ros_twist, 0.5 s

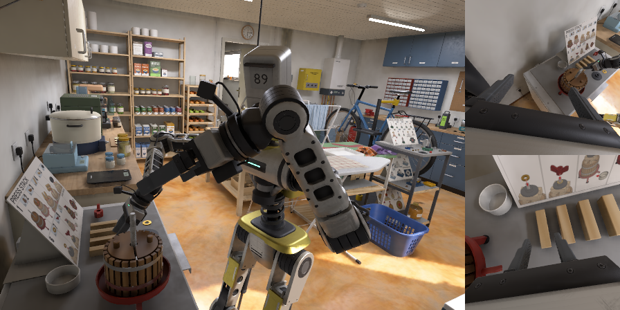R 483 -270 35, 56 -14 -81, -25 -97 -1, 47. L 561 251 431, 49 -64 -59, -85 -49 -18, 110. Base. Camera 766 631 601, -64 -72 -28, -76 65 7

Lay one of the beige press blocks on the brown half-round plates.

right_twist: {linear: {x: 0.008, y: -0.003, z: -0.031}, angular: {x: 0.00, y: -0.02, z: -0.03}}
right_gripper: {position: 0.047}
left_twist: {linear: {x: 0.000, y: 0.000, z: 0.000}, angular: {x: 0.00, y: 0.00, z: 0.00}}
left_gripper: {position: 0.110}
cmd_vel: {linear: {x: 0.000, y: 0.000}, angular: {z: 0.000}}
